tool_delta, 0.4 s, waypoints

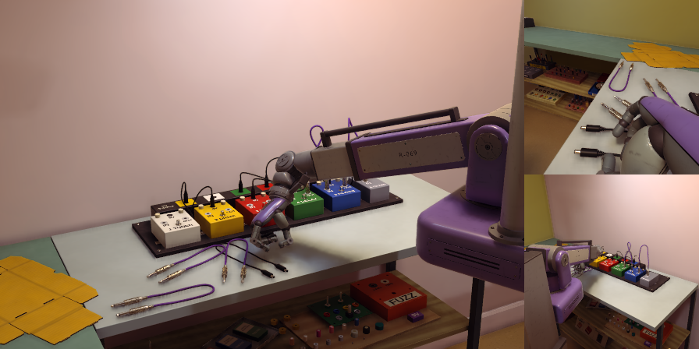R 15 759 1546, 24 85 -47, -91 4 -41, 10, tips 17 28 104, 17 68 105, 6 37 87, -8 31 79, -18 33 70. Base. Camera 797, -1 34 94, 100 2 0

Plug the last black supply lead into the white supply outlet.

R500500507499501499501t500500500i500500500m500500500r500500500l500500500 B500499500
